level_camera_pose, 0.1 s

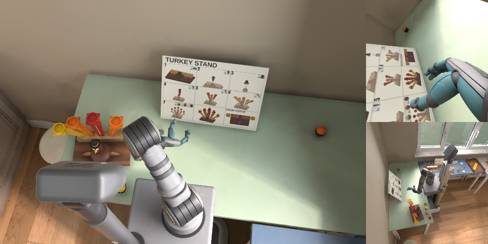R -38 1326 617, 34 20 92, 70 60 -39, 57, tips 13 4 105, 18 74 106, 3 74 106. Base. Camera 1474, -2 90 43, 100 2 0
R490831404534520592570560461057t500500500i500500500m500500500 B500500500

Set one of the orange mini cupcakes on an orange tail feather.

R509833407540527588572549452057
